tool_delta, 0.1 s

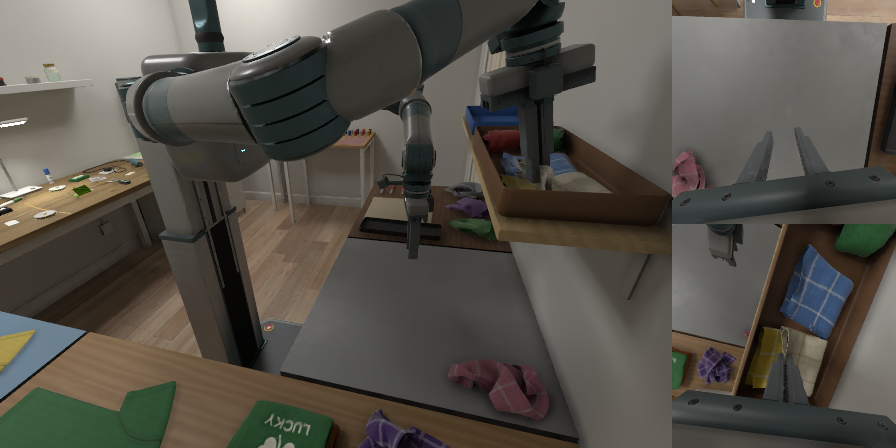R 308 176 482, 26 97 -2, 96 -26 -9, 3. L 186 484 757, 0 100 0, 10 0 99, 40. Camera 1377, -2 46 89, 100 5 0

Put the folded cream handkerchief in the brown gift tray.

R500493504502500500500
